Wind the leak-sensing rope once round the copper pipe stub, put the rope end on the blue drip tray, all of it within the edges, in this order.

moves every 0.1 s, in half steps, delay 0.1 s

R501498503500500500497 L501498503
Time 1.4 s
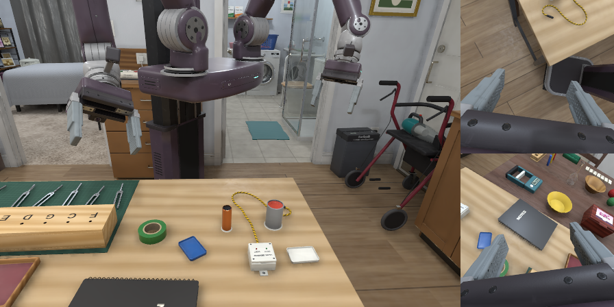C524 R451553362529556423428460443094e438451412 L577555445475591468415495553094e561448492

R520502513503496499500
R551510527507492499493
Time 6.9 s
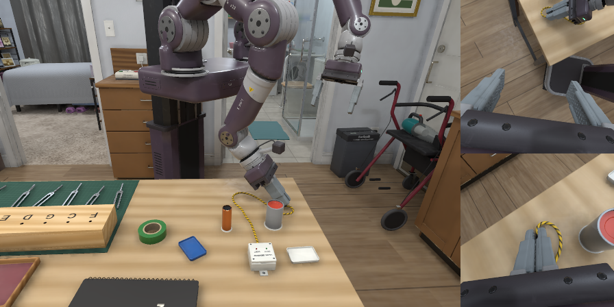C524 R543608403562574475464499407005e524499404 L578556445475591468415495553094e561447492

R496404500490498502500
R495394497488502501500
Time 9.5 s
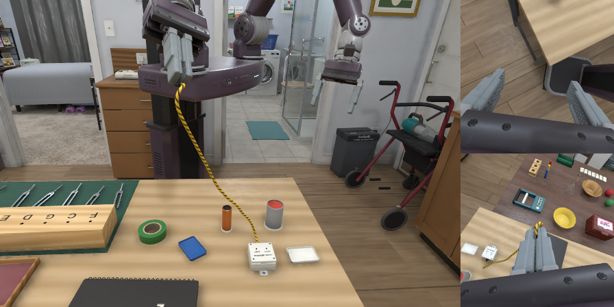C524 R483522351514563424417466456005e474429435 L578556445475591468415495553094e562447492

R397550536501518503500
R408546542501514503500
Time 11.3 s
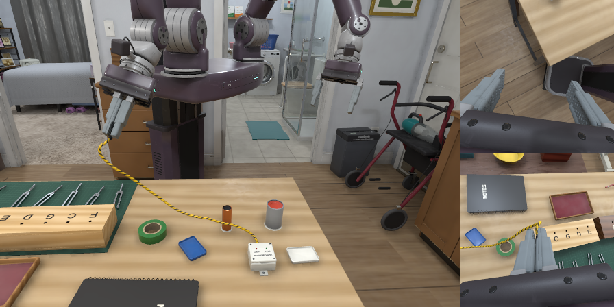C524 R447554376474577442405469501005e464441418 L578555445475591468415495553094e561448492

R518546543506540497500
R526544541504538497500
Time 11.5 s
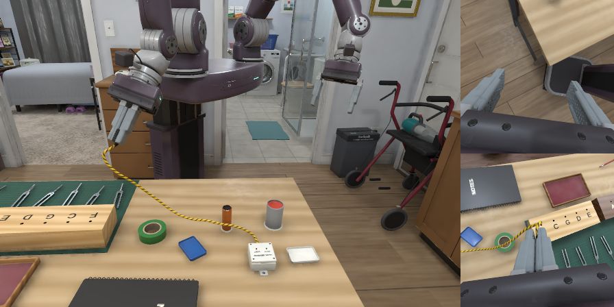C524 R447559381467579448406470515005e467445413 L578555445475591468415495553094e561448492

R535546541504540497500
R544546541502540496500
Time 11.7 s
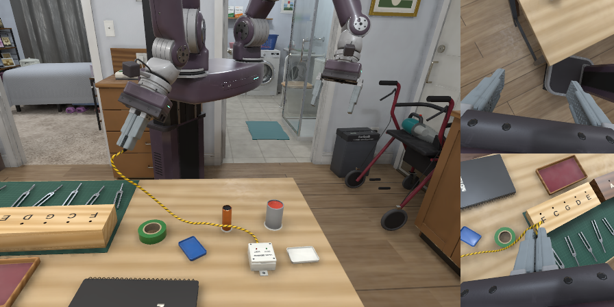C524 R450564385460580454409470528005e473449407 L578555445475591468415495553094e561448492

R555548542502538496500
R570554543499536497500
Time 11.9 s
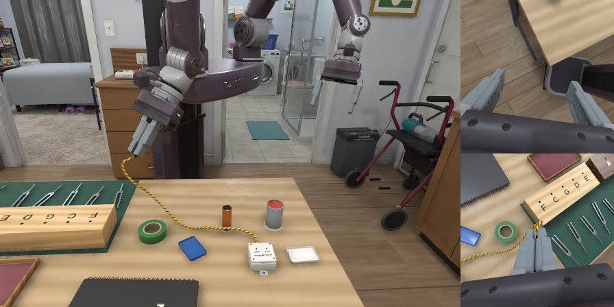C524 R454569389455580461413471541005e483454403 L578555445475591468415495553094e561448492

R583556544497536496500
R594556540497536494500
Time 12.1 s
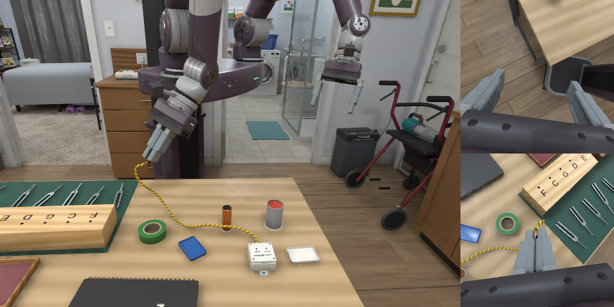C524 R461575393450580467420471552005e495460405 L578556445475591468415495553094e561448492

R598556533495532493500
R602552522492526494500
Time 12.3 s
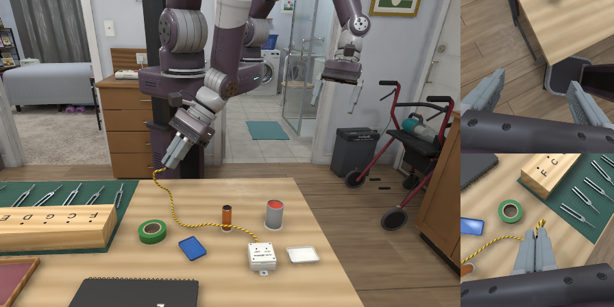C524 R470580397446579472427473563005e506466410 L578555445475591468415495553094e561448492

R604546512492522494500
R606538501492516494500
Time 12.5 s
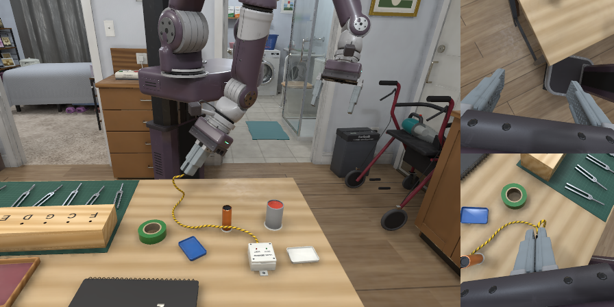C524 R481586400444579474434476571005e517471413 L578556445475591468415495553094e561448492

R607534491490512493500
R601528476489510494500
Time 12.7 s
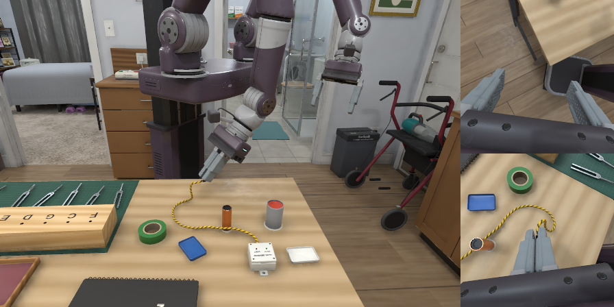C524 R492590400443579475438479576005e524476415 L578556445475591468415495553094e561447492

R590522462491510495500
R577514443491508495500
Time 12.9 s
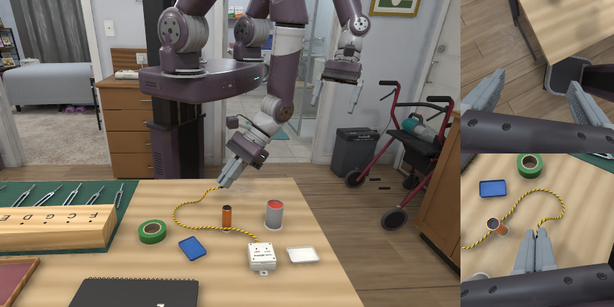C524 R503594398443578474441483579005e530479416 L578556445475591468415495553094e561447492

R561510431488508496500
R537506418489512499500
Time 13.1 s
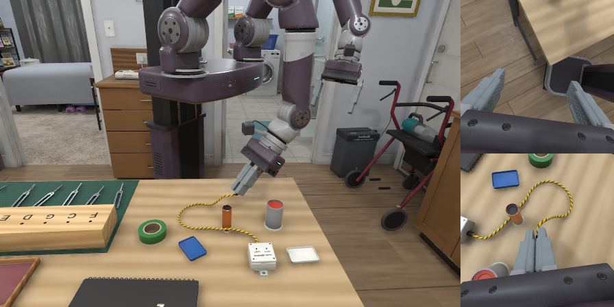C524 R511596392443578474444486582005e532482415 L578556445475591468415495553094e561447492

R513504412490514502500
R482502414490516502500
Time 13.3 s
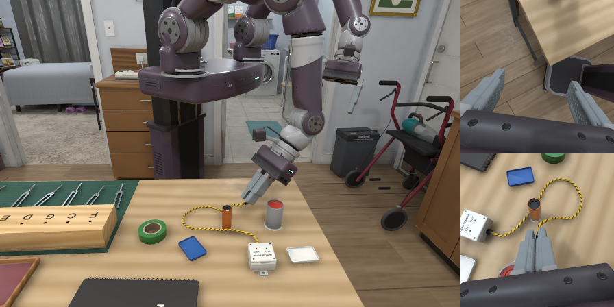C524 R516597384442577474448489585005e533486410 L578556445475591468415495553094e561447492

R457502423490518502500
R439500443490520502500
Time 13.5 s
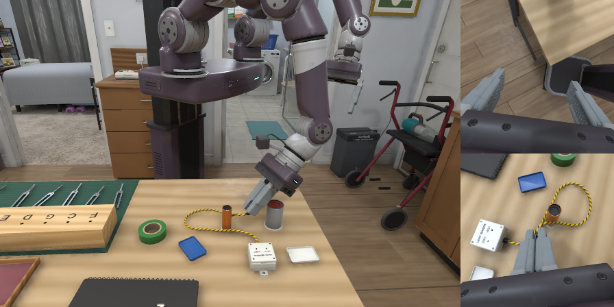C524 R515598376440576476453491588005e531488404 L578556445475591468415495553094e561447492

R434498463492518503500
R456496481495510502500
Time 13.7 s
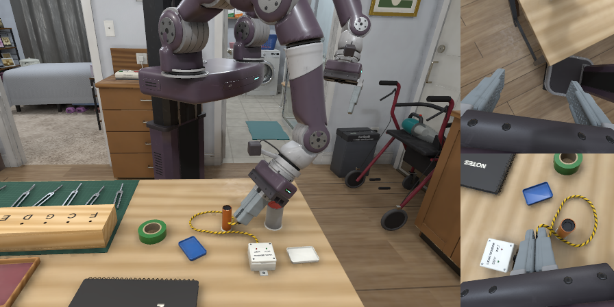C524 R509598370438575478460494592005e527490399 L578556445475591468415495553094e561447492

hold
hold
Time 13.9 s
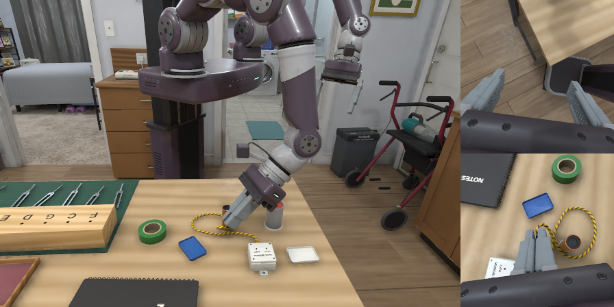C524 R504598367436575480465495593005e524490397 L578555445475591468415495553094e561447492

R497496501500500500500
R493498501500504500500
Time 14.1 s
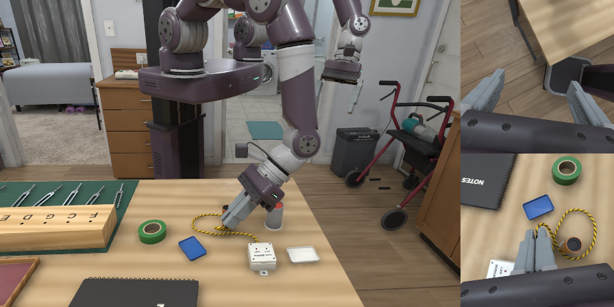C524 R503598367436574479465496593005e524490396 L578556445475591468415495553094e561447492

R471498499500516500500
R449498498497528501500
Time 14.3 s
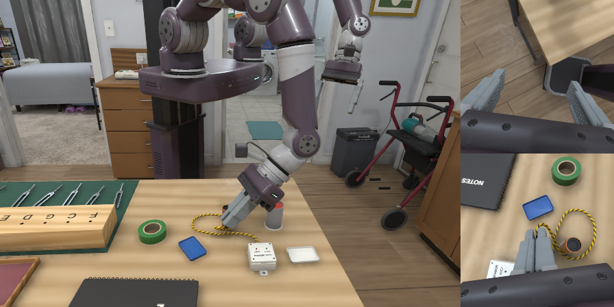C524 R503598367436574480466495594005e524490396 L578556445475591468415495553094e561447492

R435498500495534502500
R434500501496536503500
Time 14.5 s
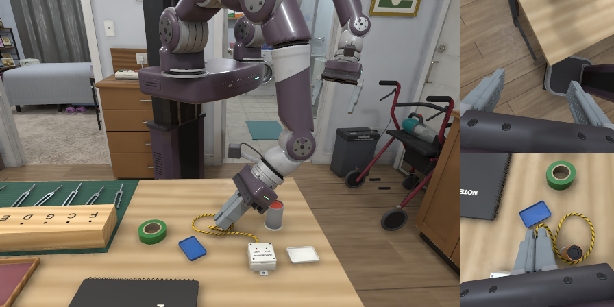C524 R498598367434574486475496597005e521490393 L578556445475591468415495553094e561447492

R436500505495536504500
R442500508497536505500
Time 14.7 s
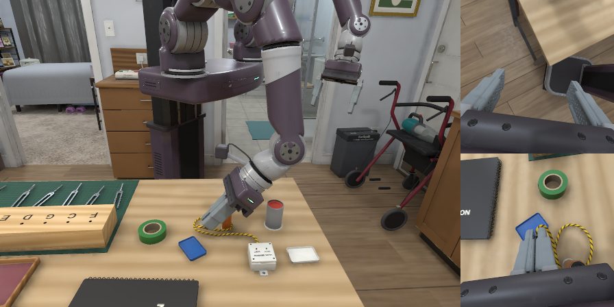C524 R491598367432573494488497599005e517490390 L578555445475591468415495553094e561447492

R452502506496536507500
R463506501498536508500
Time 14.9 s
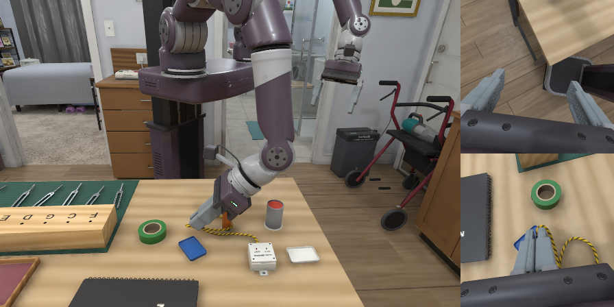C524 R485599368431572502502499600005e513491387 L578556445475591468415495553094e561447492

R482514491501534512500
R501522485502532513500
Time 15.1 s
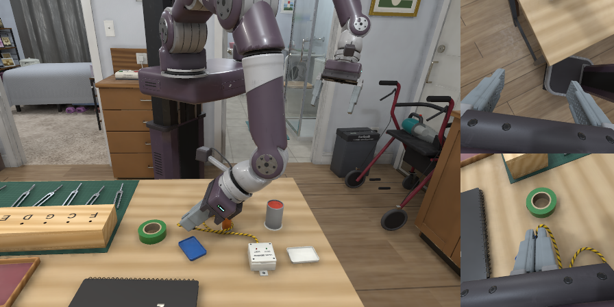C524 R481599368430570511515500599005e510494383 L578555445475591468415495553094e561447492

R515526485502528510500
R518526487501522507500
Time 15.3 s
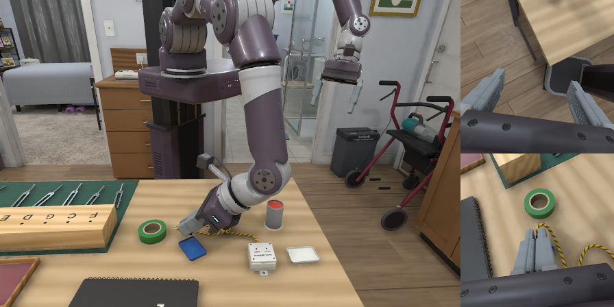C524 R481602366428566521527499596005e509501381 L578555445475591468415495553094e561447492

R513520493
R504514500
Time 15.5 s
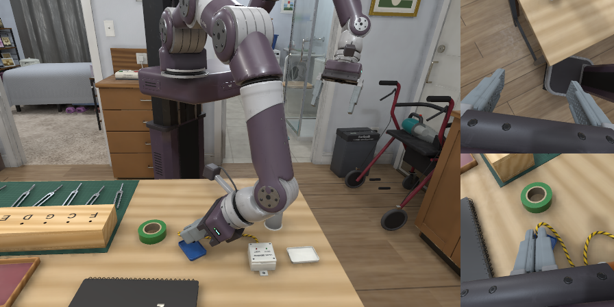C524 R483605364428564528536500593005e509507379 L578556445475591468415495553094e561447492

R501510503
R498508504
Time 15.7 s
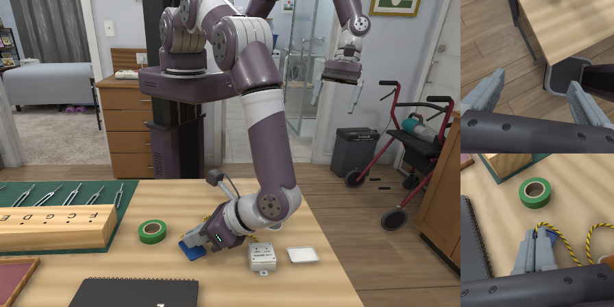C524 R483607364428564528537500593005e509510379 L578556445475591468415495553094e561447492

hold
R499500502
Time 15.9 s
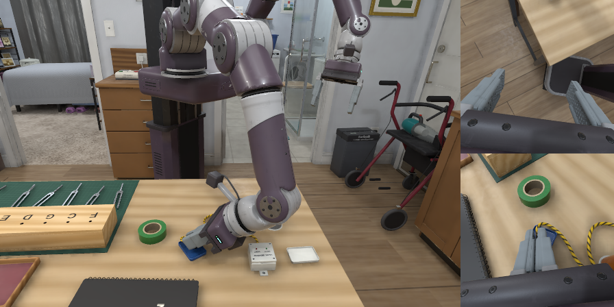C524 R483608364428564528536500593005e509511379 L578555445475591468415495553094e561447492

hold
hold
R499498502498500499510
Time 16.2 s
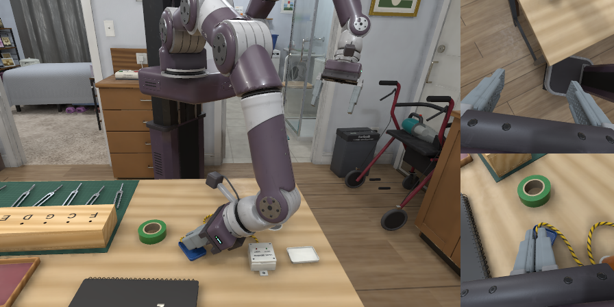C524 R483608364428564528536500593005e509511379 L578556445475591468415495553094e561447492

R499498502500500500507
hold
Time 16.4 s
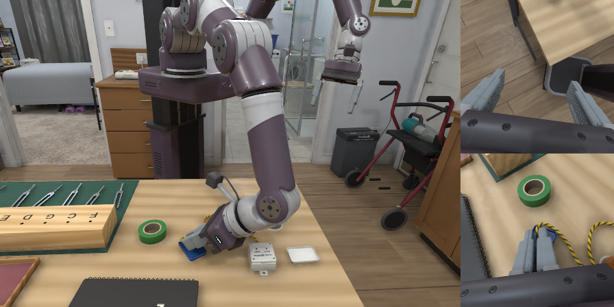C524 R483608364428564528536500593016e509511379 L578556445475591468415495553094e561447492

hold
R501490503
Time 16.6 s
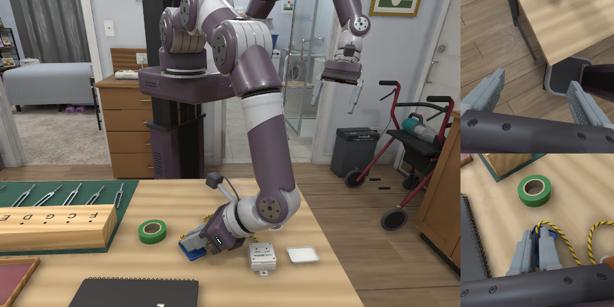C524 R483608364428564528536500593012e509511379 L578556445475591468415495553094e561447492

R501476503
R504458500
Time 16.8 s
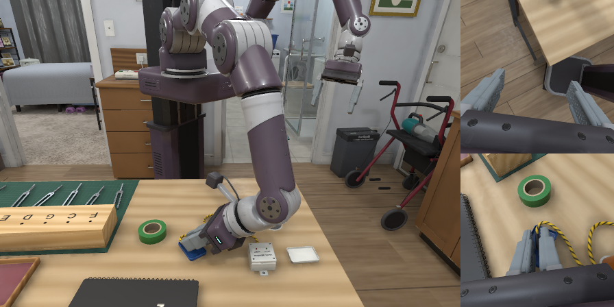C524 R483607364428564528536500593012e509510379 L578556445475591468415495553094e561447492

R512440499
R531430496499502497540
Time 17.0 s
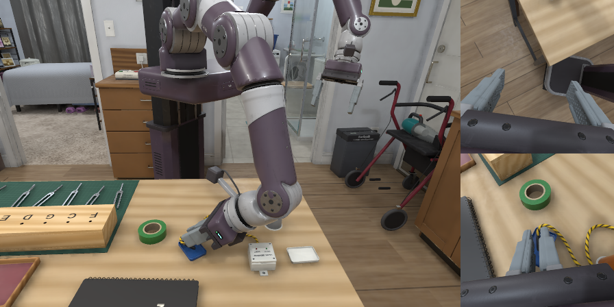C524 R484604364428564528536500593012e509507379 L578556445475591468415495553094e561447492

R554426497498502495540
R574428496497500492540
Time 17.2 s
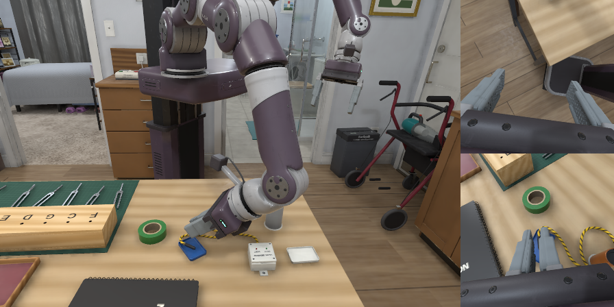C524 R486596363429565528536500593012e510500380 L578556445475591468415495553094e561447492

R587434498497500492538
R589444499497500489500
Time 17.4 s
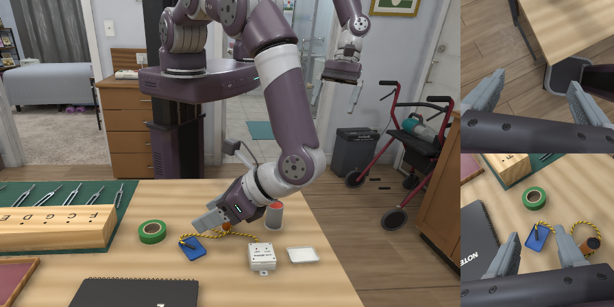C524 R494589362431567527536500593052e513494382 L578556445475591468415495553094e561447492

R579456501495500488500
R555470502497502489500
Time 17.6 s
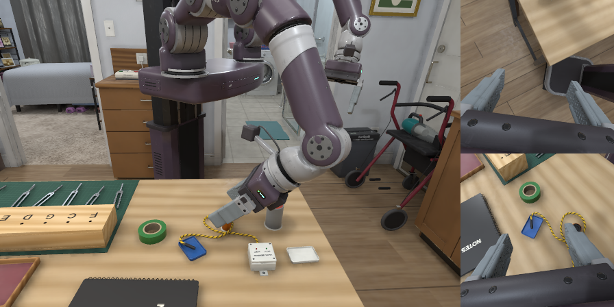C524 R504583362433570526536500593079e517490385 L578556445475591468415495553094e561447492

R526484502
hold
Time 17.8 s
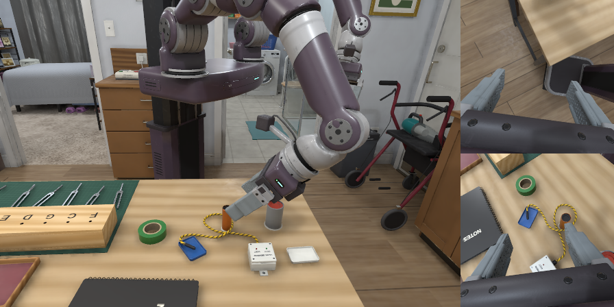C524 R510580362436573524536501593079e519488387 L578556445475591468415495553094e561447492

hold
hold
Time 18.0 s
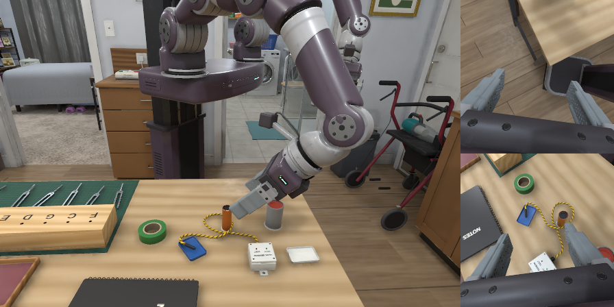C524 R511579362437573525537500593079e519487387 L578556445475591468415495553094e561447492

R499498502
hold
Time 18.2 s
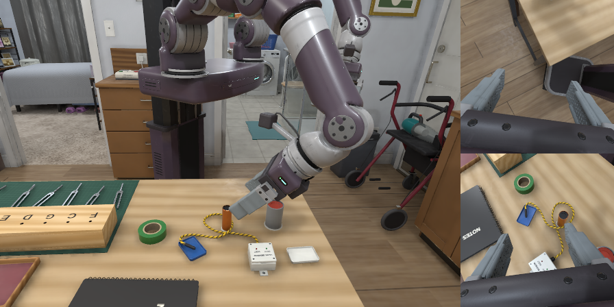C524 R511579362437573525537500593079e519488387 L578556445475591468415495553094e561447492

hold
hold
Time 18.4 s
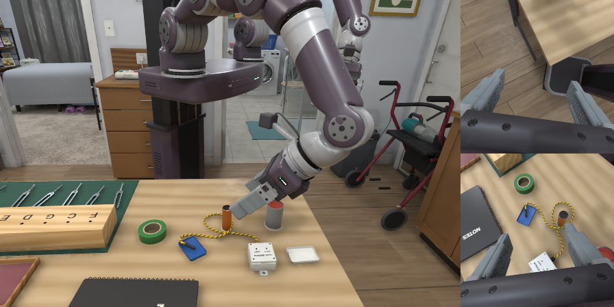C524 R511579362437573525537500593079e519488387 L578556445475591468415495553094e561447492

hold
hold
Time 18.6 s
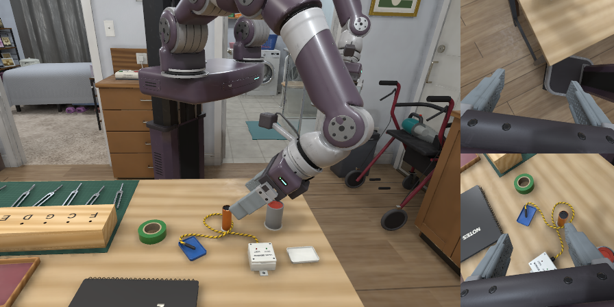C524 R511579362437573525537500593079e519488387 L578556445475591468415495553094e561447492

hold
